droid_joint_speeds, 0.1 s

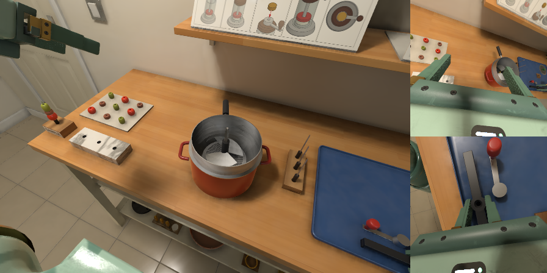R joints 64 79 -82 103 -91 67 -92, 395 -351 900, 3 47 -88, 100 -6 1, 27. L joints -1 68 58 134 -124 111 -5, 371 403 1245, 77 -22 -60, -11 -97 21, 110. Torso joints 356. Base. Camera 133 32 1392, 63 27 -73, 40 -92 0

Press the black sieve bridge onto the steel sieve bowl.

[0.16, 0.07, 0.11, 0.16, -0.08, 0.26, 0.10, 1.00, 0.00, 0.00, 0.01, 0.00, 0.00, 0.00, -0.01, 0.00, 0.000, 0.000, 0.000, 0.00]
